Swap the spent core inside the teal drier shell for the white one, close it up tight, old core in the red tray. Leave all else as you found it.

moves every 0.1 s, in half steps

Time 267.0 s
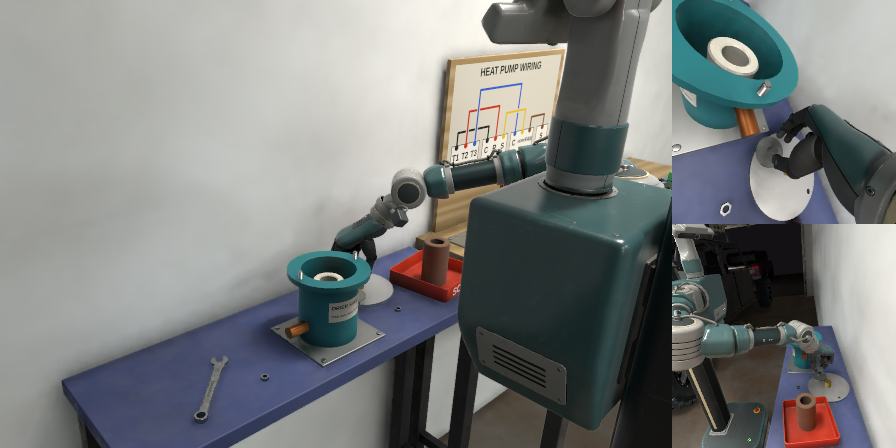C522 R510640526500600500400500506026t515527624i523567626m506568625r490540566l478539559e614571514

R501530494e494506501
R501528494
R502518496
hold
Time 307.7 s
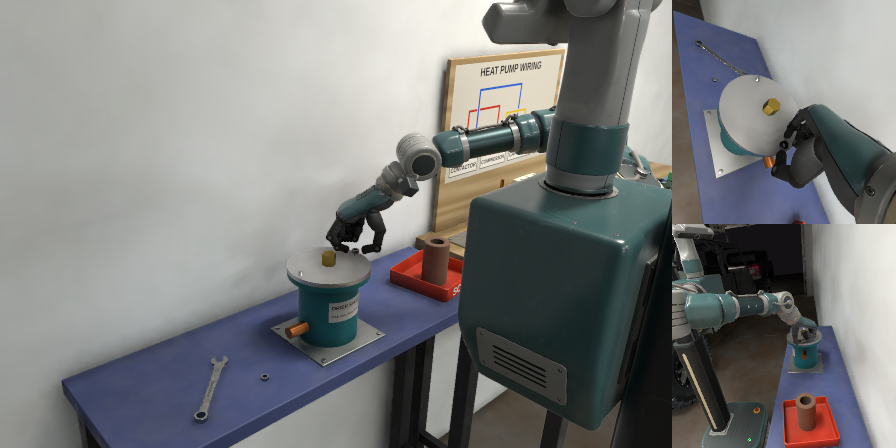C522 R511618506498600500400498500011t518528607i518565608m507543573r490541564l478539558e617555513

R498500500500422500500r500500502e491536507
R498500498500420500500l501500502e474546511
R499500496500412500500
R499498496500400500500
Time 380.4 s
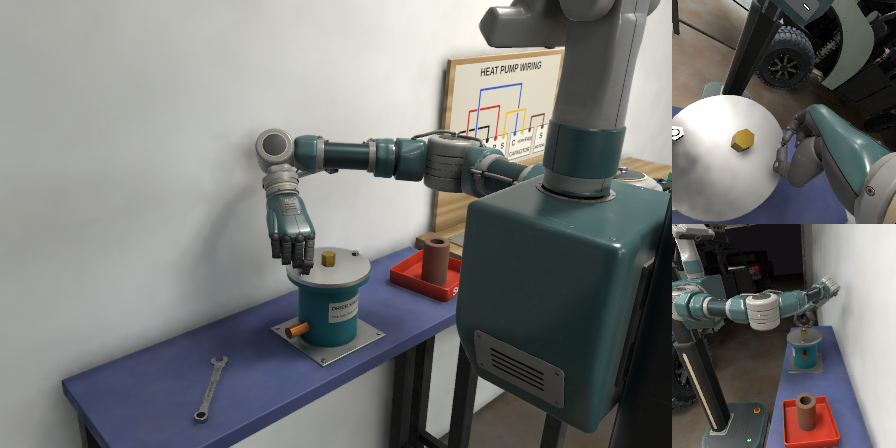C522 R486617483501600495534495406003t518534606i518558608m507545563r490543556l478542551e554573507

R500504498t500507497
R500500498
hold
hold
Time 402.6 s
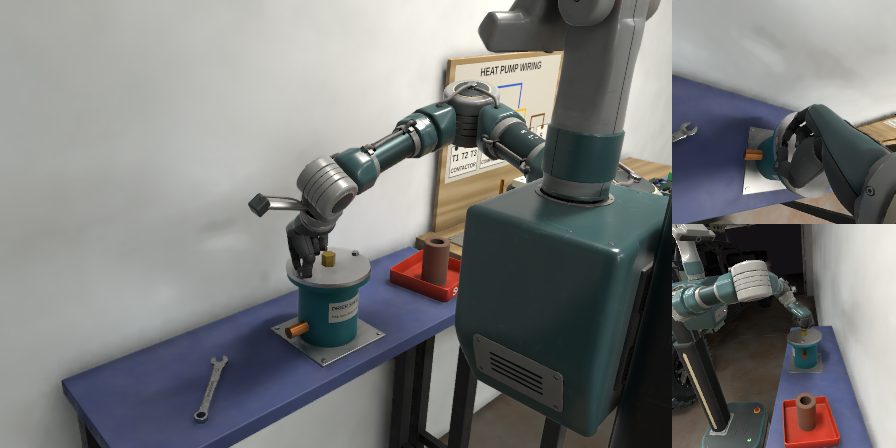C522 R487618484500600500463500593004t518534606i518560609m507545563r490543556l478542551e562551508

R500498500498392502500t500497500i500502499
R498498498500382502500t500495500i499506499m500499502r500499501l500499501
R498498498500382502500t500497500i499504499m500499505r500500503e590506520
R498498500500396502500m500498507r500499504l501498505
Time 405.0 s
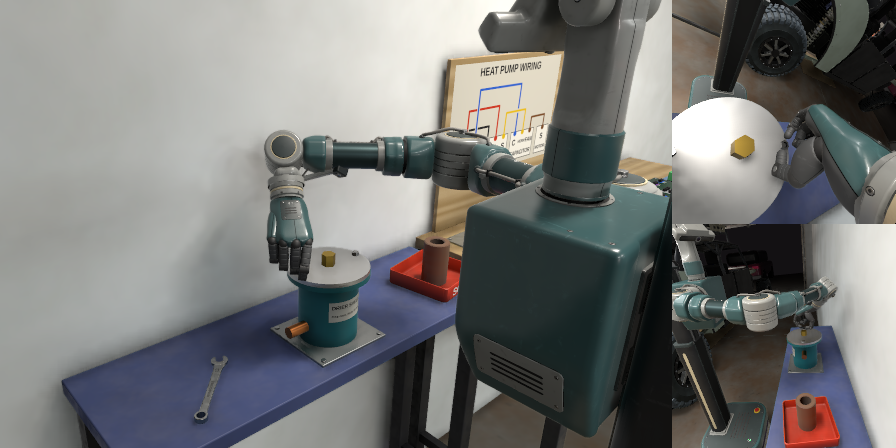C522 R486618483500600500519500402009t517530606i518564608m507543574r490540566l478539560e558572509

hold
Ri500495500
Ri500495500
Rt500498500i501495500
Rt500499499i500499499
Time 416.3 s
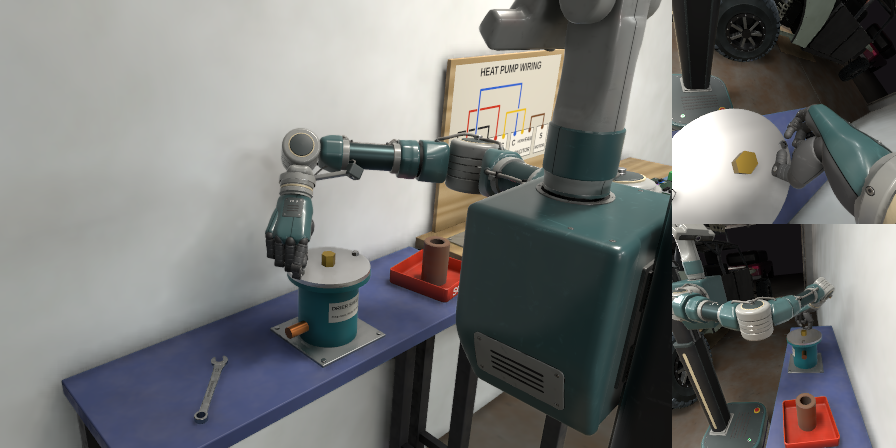C522 R486618483500600500501500400010t518529606i517565608m506543574r490541566l479539560e563575510

R500502498500458500500
R504506499502490498500
hold
R500500498
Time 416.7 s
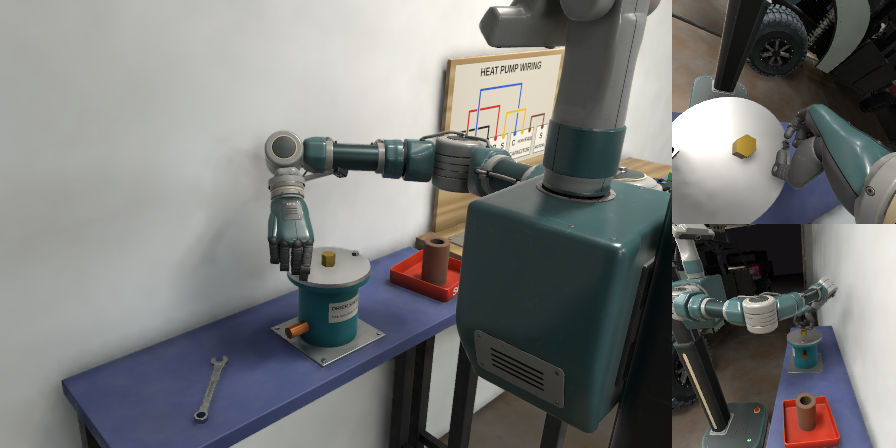C522 R486618484500600500520500402010t518529606i517565608m506543574r490541566l478539560e558574508

hold
hold
Rt500503500i501496500
Rt500504500i501495500
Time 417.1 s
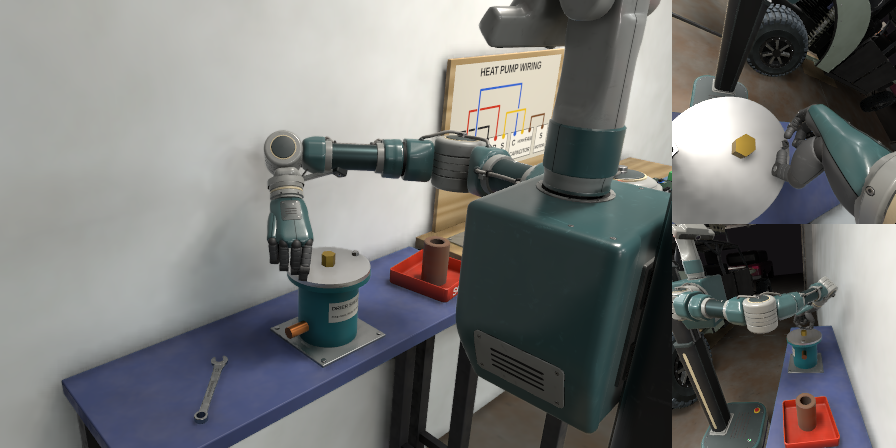C522 R486618484500600500520500402009t518530606i518564608m506543574r490541566l478539560e558574508

Ri501495500
Rt500503500i500495500
Ri499500500
Rt500502500
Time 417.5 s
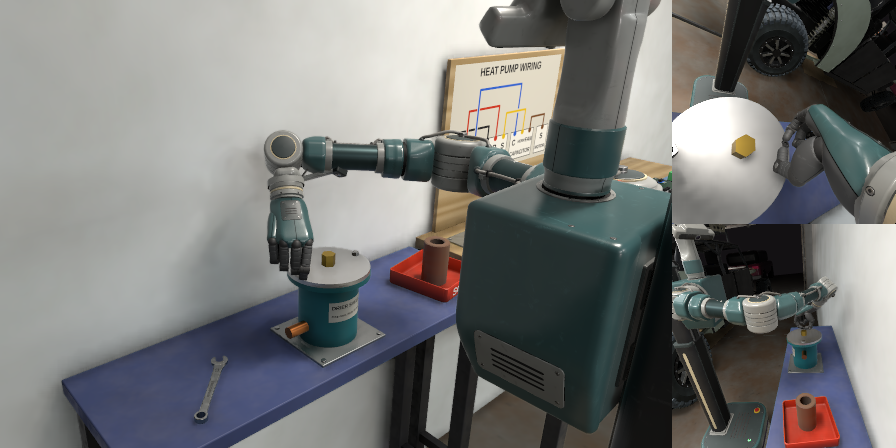C522 R486618484500600500520500402003t518535606i518561608m506543574r490541566l478539560e558574508

Rt500498500i500498499
Rt500501498i501494497m500500499r500500499l500500499
Rt501505497i502491496m500500497r500500497l501500497
Rt501507496i502490495m500500497
R500500498500508500500t501507497i502490495m500500497r500500497l501501497
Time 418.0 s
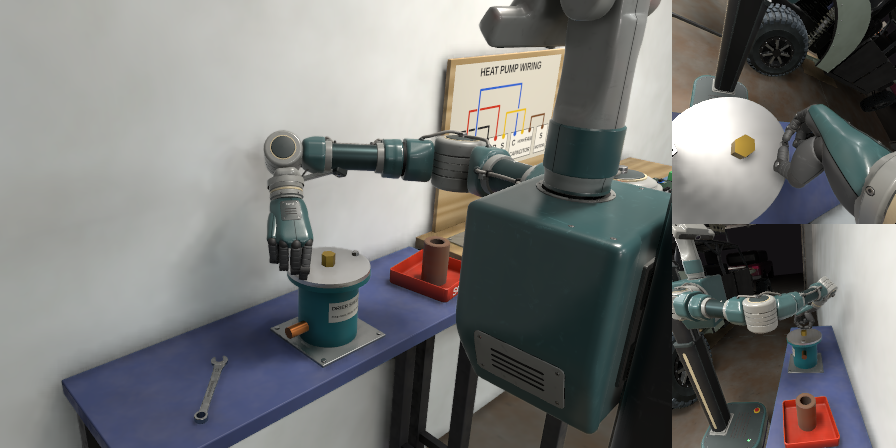C522 R486618483500600500520500402002t518535605i519559608m506543571r490541563l479539557e558574508

R502500498500534500500m500500497r500500497l501501497
R502500500500566500500m500500497r500500497e559500524
R502500500500594500500m500500497r500500497l500500498
R502500500502612500500m500500497r500500497l500500498
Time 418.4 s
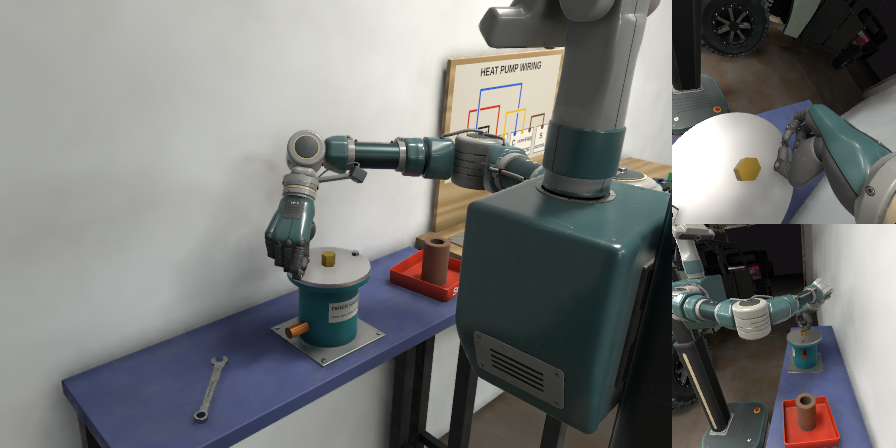C522 R486618483501600500472501404002t518535605i519559608m506543567r490540560l479540554e568573512

R502500500502618500500e598486523
R500500500500614502500m500500497r500501498l500501498e584454519
R500500498500600502500e561426510
R500500498500588502500e536416501
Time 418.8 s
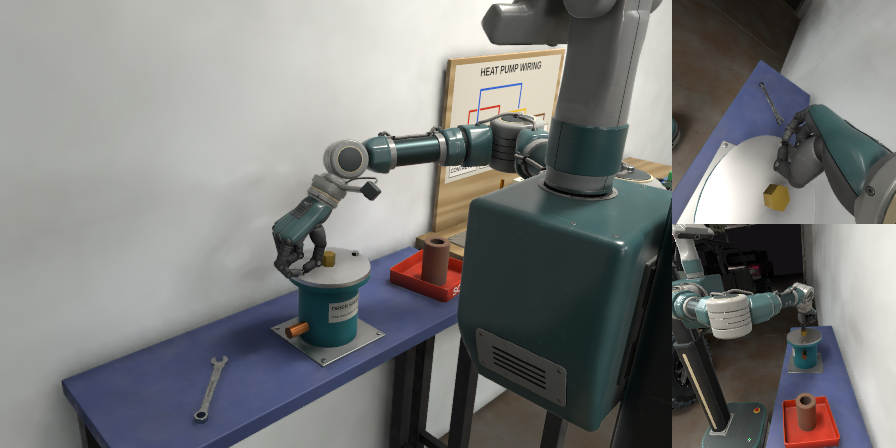C522 R486618484501600500414501448001t518535605i519559608m506543564r490541557l479541552e584565516

R500498498500580500500m500501499r499501499l500501499
R502498498500578500500
R502500496500576500500
R502500496500578500500r500501499
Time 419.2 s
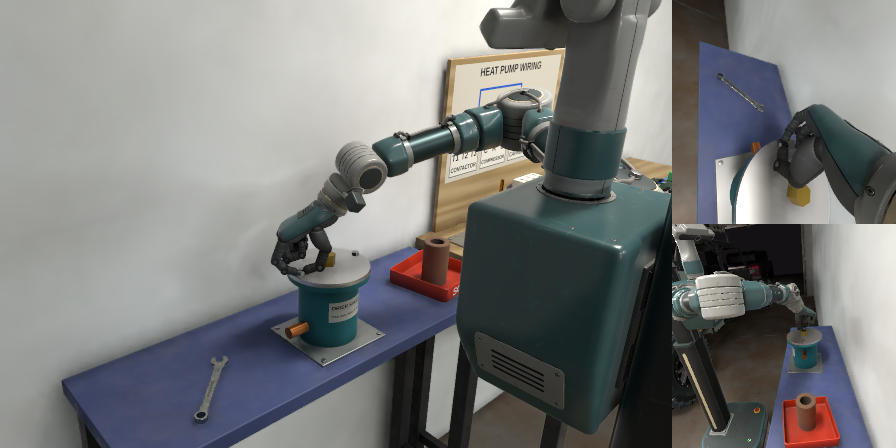C522 R486619484500600500400500500002t518535605i519558608m506544563r490542557l478542551e586554515

R501500496500586498500
R501500496500596498500e447490491
R501500496500604498500
R499500496502612498500e408490478
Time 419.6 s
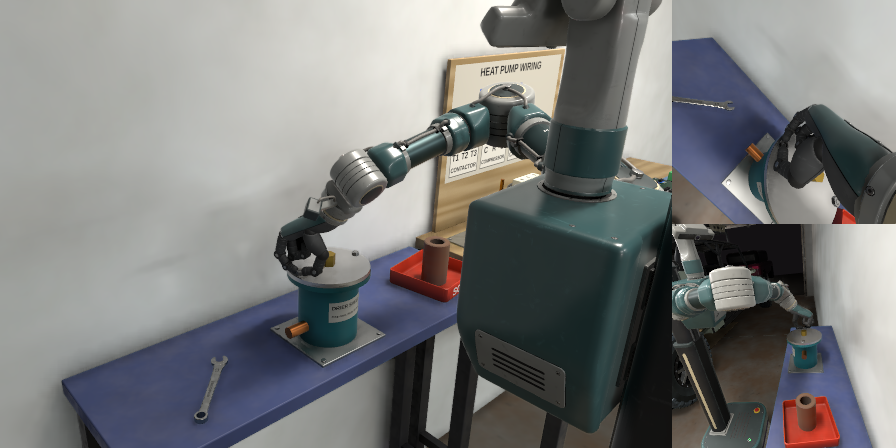C522 R487619484500600499421501562002t518535605i519558608m506544563r490543556l478542551e578552513

R499500496502620498500
R499500496502622498500e392498462
R499500496500598498500
R499500496500554498500
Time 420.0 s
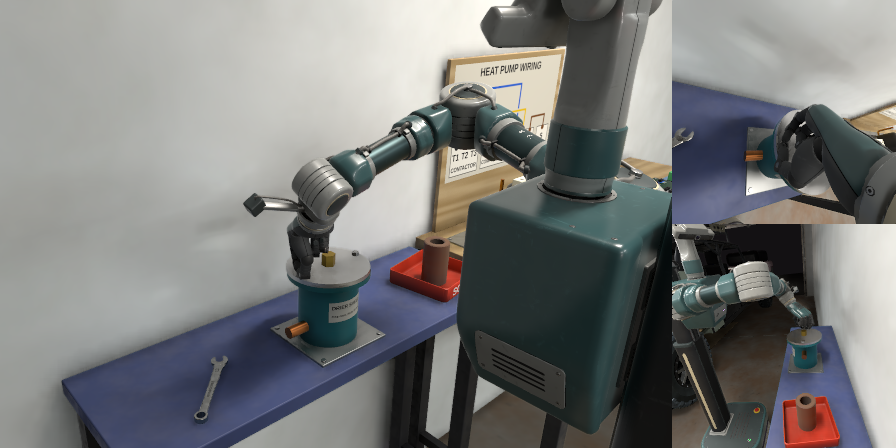C522 R487618484499600500482500598002t517534606i519558608m506544563r490543556l478542551e559551507

hold
hold
hold
R501498496500496498500t501504498i500495497
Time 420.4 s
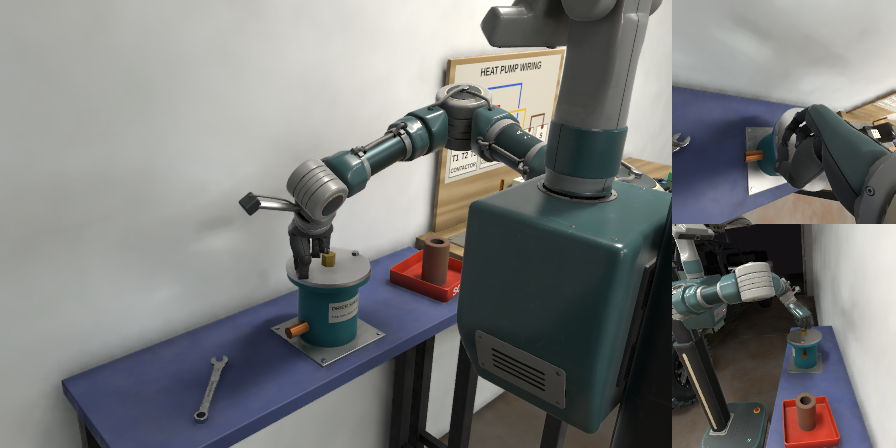C522 R487618484499600500485500599002t517534606i519558608m506544563r490543556l478542551e557552506

R501498496500488498500t499500500i500499500
R502496498500464500500t500499500i500501500
R500496498498438500500t500498500i501502500e557490523
R502496498498410500500t500497500i500503500
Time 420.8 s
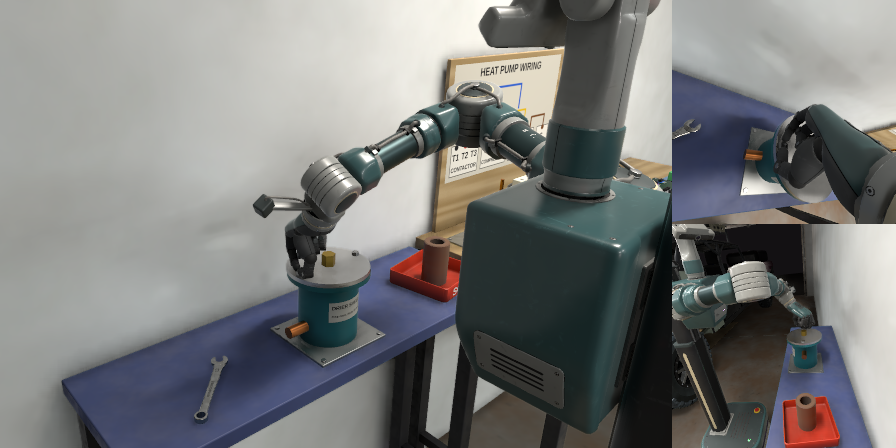C522 R486618484500600499456501590005t517533606i519560608m506544563r490543556l478542551e562551509

R500496498498390500500t500497500i500503500
R500496500500382502500t500497500i499505499m500499504r500500503l500499503e605510530
R498498500500386502500m500500506r500499504e590500520
R498498498500398502500i499502500m500500506r500498507l501498506e567494511
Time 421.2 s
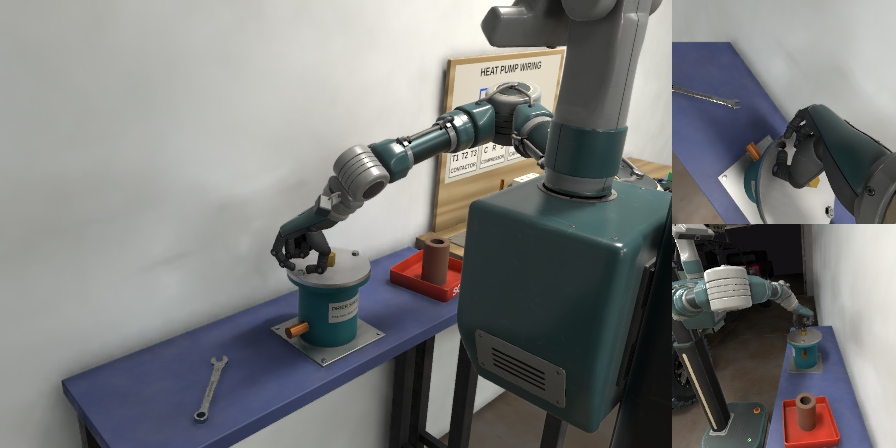C522 R487618484501600500406501533010t517529606i518565607m506544568r490542559l478541554e580551514

R496498498498412502500m500500506
R496498498498420502500m500499505r500501503l500500503
R498500498498424502500m500500504r500500502l500500502
R498500498499426504500r500500502l500500502
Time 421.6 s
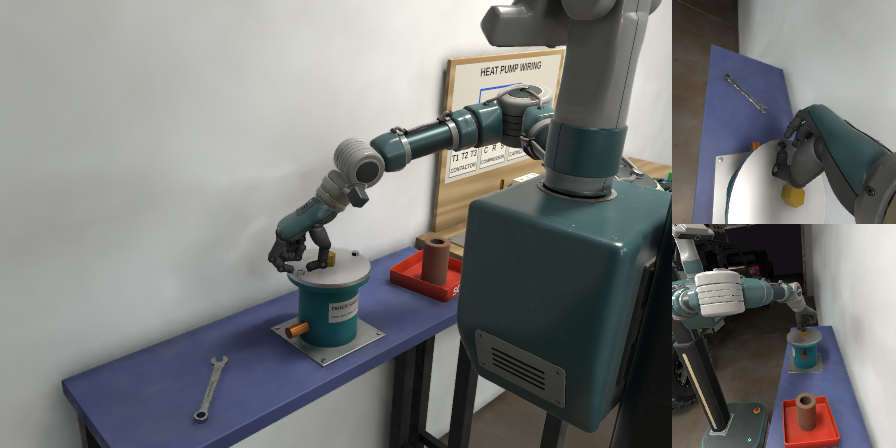C522 R486618484501600500402501478010t517529606i518565608m506543574r490541564l478540558e586552515

R498500498500426502500e495564507
R498500498500418500500r500499501e481584506
R501502496500406500500
R499500496500396500500
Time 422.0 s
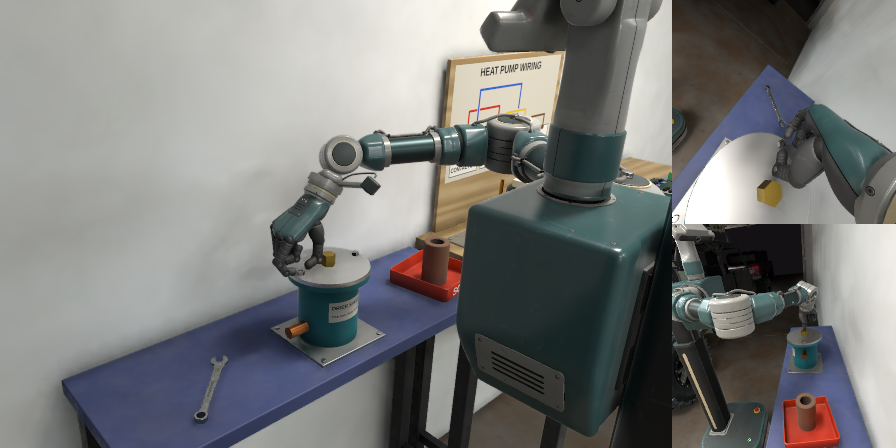C522 R486617484501600500431500428010t517529606i518565608m506544574r490540566l478539559e583566516

R499500494500386500500
R499500492500382500500e398520475
R501502494500380502500e397510467
R503500494500396500500
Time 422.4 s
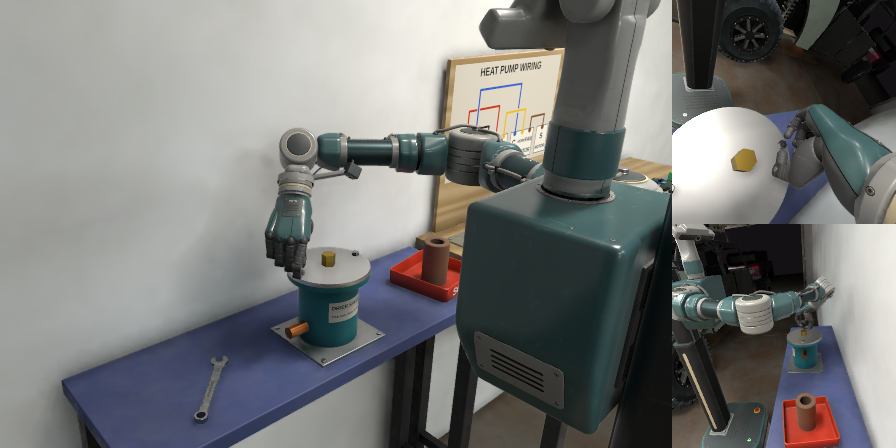C522 R486617484499600500504500400010t517529606i518565608m506544574r490540566l478539559e565571511

R502504496500438500500
R502508498
hold
R500502498502500498500
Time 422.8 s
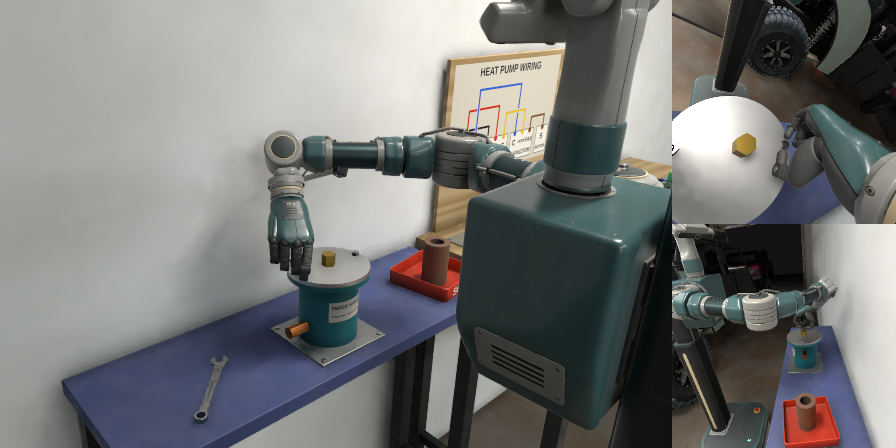C522 R486618484500600500521500402010t517529606i518565608m506544574r490540566l478539559e558572508

hold
hold
R500498498
hold
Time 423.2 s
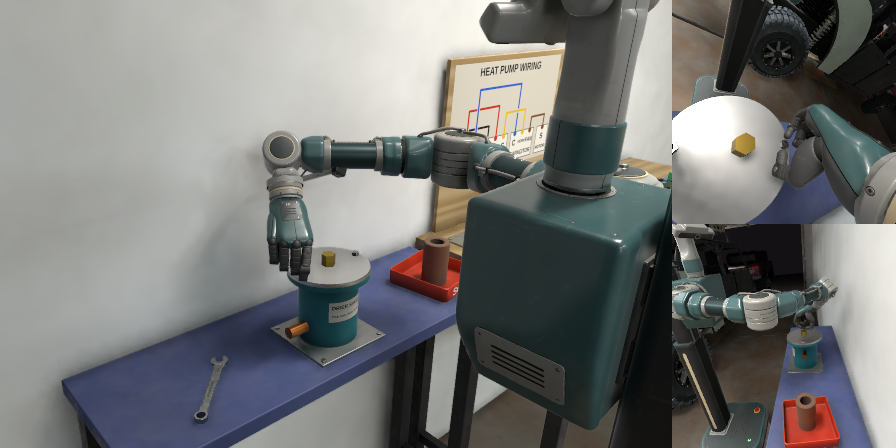C522 R486618484500600500521500402010t517529606i518565608m506544574r490540566l478539559e558572508

hold
R501498496
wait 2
R500498498
hold
Rt500501501i500498500
Rt500504501i500495500
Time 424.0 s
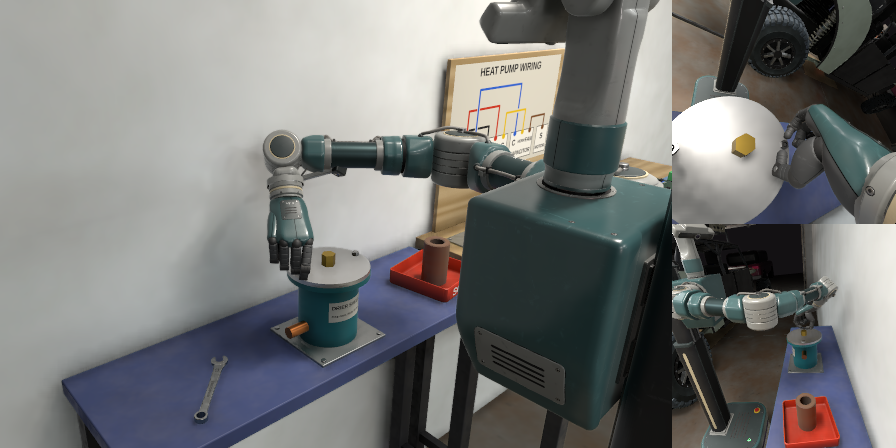C522 R486618484500600500521500402009t517530606i518564608m506544574r490540566l478539559e558571508

R501500496i500495500
Rt501504500i501495500
Ri501494500
Rt500502500i500499500
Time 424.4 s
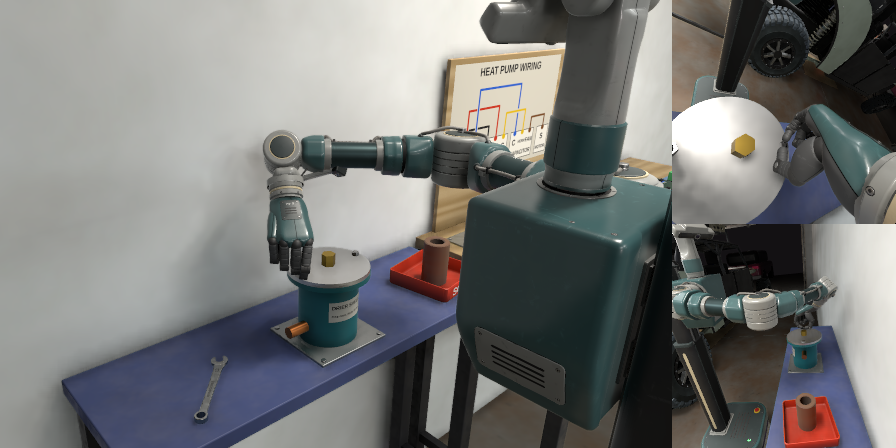C522 R486618483500600500521500402002t518534607i518559609m506544574r490540566l478539559e558572508

Rt500499500i500499499
Rt500501498i501496497m500500499
Rt500504497i501492496m500500497r500500497l501500498
Rt501507496i502490495
R500500498500502500500m500500497r500500497l501500497
R500500500500524500500t501508497i502489495m500500497r500500497
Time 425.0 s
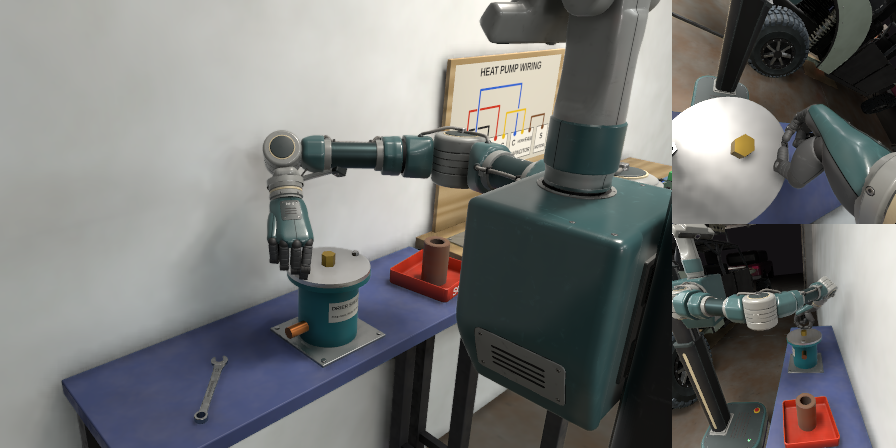C522 R486618483500600500521500402002t518534606i519558608m506544571r490540563l479540557e558572508

R502500500500556500500m500500497r500500497l500500498e552500521
R502500500502588500500t500508496m500500497r500500497l500500498
R502500502502608500500m500500497r500500497l500500498e597488532
R502500502502616500500
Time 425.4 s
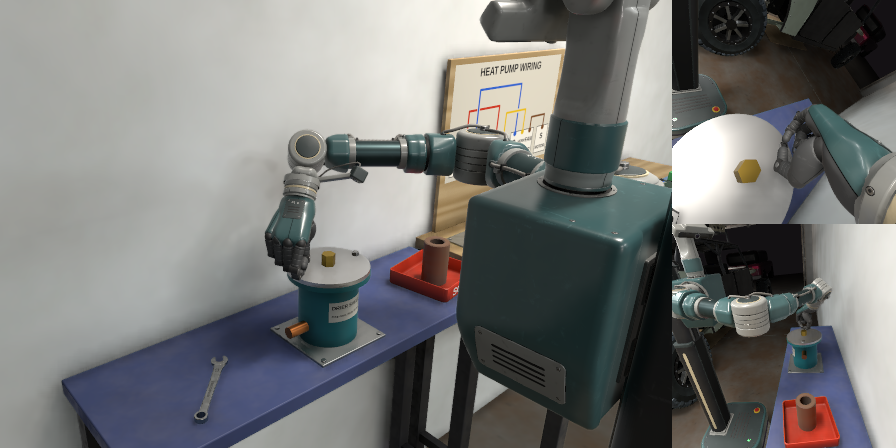C522 R486618483501600501470501405002t518534606i518558609m506544567r490540559l479540554e571571513

R502500502500618500500t501508496m500500497r500501498l500501498e590468520
R500500500500608502500e571450509
R500500500500594502500
R502500498500584502500m500501498r500501499l500501499
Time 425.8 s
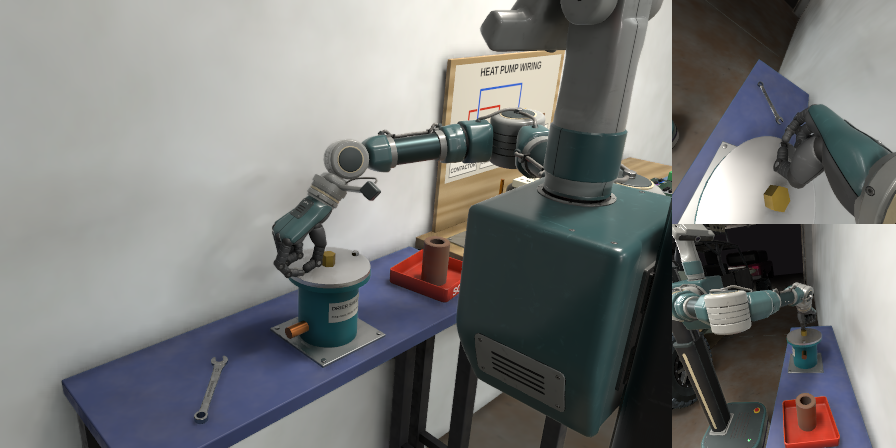C522 R486618483500600501413501450002t518534606i518558609m506544564r490541557l479541552e585562516

R500498498500580500500e516450498
R502500498500578500500e497448494
R502500496500576498500i502490493r499501499
R502500496500580498500
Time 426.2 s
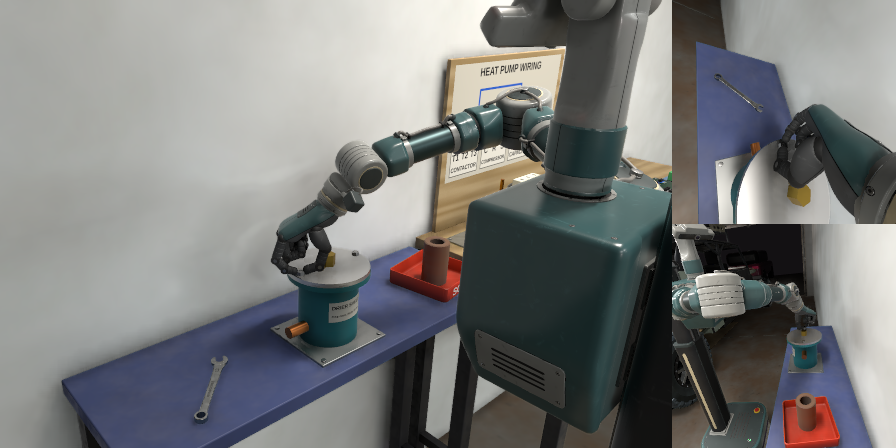C522 R486618484501600500400501502002t518534606i518558609m506545562r490542557l478541552e586553515

R501500496500590500500
R501500496502600500500e437490488
R501500496502610498500
R501500496502616498500e399488471
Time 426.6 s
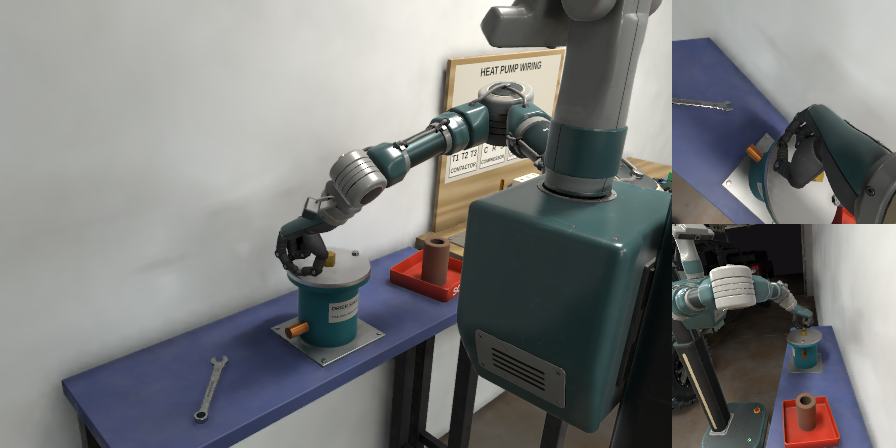C522 R486618484500600499423501563002t518534606i518558608m506545562r490542556l478541551e575551513

R501500496500622498500
R501498496502612498500
R499498496502572498500
hold
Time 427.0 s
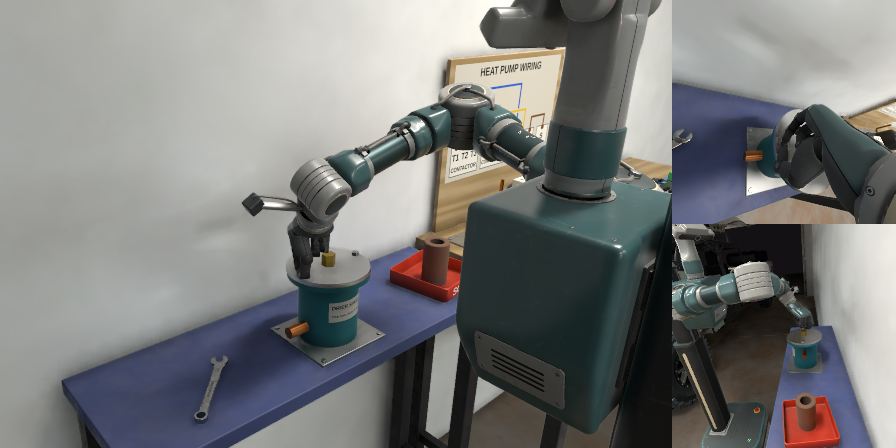C522 R487618484500600500483500598003t517534606i518558608m506545562r490542556l478541551e557552506

hold
Ri502490494r500501500
R501498496498496498500t501504498i501495497e504490501
R502498496500490500500t499500500i500501500r500499500e510492503
